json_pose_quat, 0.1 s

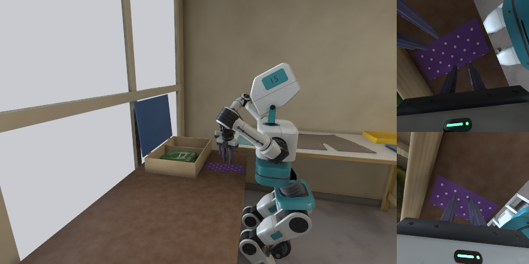R 361 -107 73, 1 12 -99, -95 -32 -5, 32. L 315 5 71, -2 -17 -98, -95 31 -4, 32. Base. Camera 173 1303 631, 24 -93 -27, -97 -25 0
{"right": {"position": [0.361, -0.107, 0.073], "rotation": [0.053, -0.811, 0.582, 0.031], "gripper": 0.032}, "left": {"position": [0.315, 0.005, 0.071], "rotation": [0.058, 0.583, -0.808, 0.065], "gripper": 0.032}, "base": [0.000, 0.000, 0.000]}

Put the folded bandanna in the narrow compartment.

{"right": {"position": [0.351, -0.107, 0.067], "rotation": [0.050, -0.771, 0.634, 0.040]}, "left": {"position": [0.326, -0.001, 0.065], "rotation": [0.052, 0.636, -0.768, 0.059]}}
